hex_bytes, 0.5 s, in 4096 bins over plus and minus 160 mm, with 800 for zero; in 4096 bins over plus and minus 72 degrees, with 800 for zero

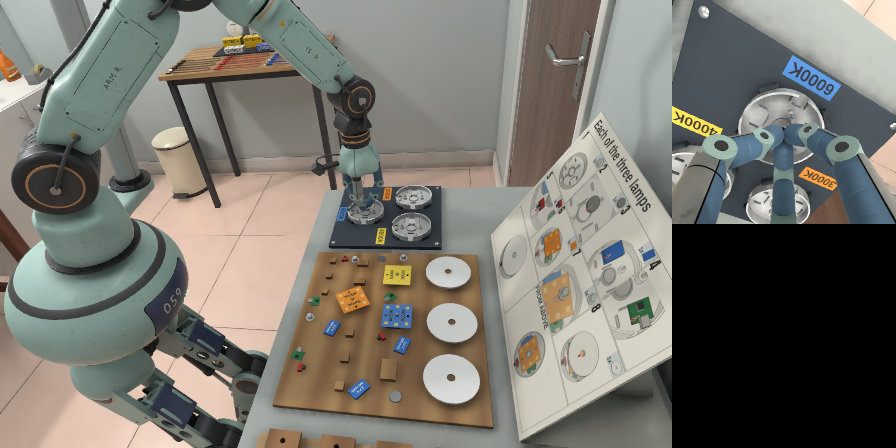R -20 574 809, -1 100 0, 19 1 98, 3, tips 0 -9 147, 8 4 147, -9 5 147. Base. Camera 617, -9 61 79, 99 14 0

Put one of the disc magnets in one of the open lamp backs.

7EA804847800800800FFF800800800800800800800800800800800800
